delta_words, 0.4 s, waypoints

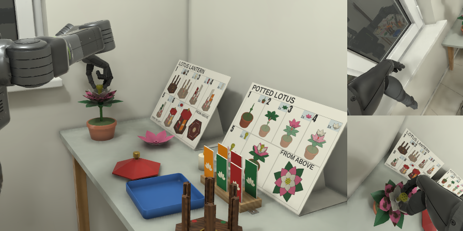R -289 375 1605, 1 100 0, 94 -1 33, 24, tips 15 26 124, 24 65 126, 7 65 126, -9 40 66, -21 39 59. L -796 236 1378, 0 100 0, 0 0 -100, 96, tips 15 12 123, 21 -106 124, 4 -106 125, -13 -107 122, -28 -104 102. Camera 591, 0 30 95, 100 0 0

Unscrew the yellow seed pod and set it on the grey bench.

R near 1 ccw 32 close 19t502520494i498491497m499490495r499500495l501501496 L right 1 up 1 near 1 tipaway 0
